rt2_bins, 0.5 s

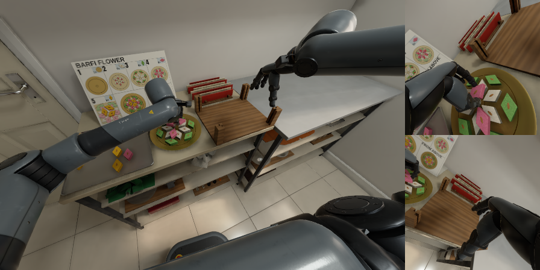R 498 -347 229, 0 0 -100, 100 0 0, 96, tips 17 -13 122, 29 106 123, 6 107 125, -18 107 121. L 619 -32 76, -1 1 -100, -96 29 1, 15, tips 16 -23 124, 25 -66 125, 6 -44 65, -13 -41 58. Camera 127 -21 497, 65 -17 -74, -25 -97 0

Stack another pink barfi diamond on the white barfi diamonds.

0 128 128 128 128 128 128 0 128 128 128 128 128 128 128 128 128 128 128 128 134 113 117 127 127 152 255 128 128 128 128 128 128 128 128 128 128 128 128
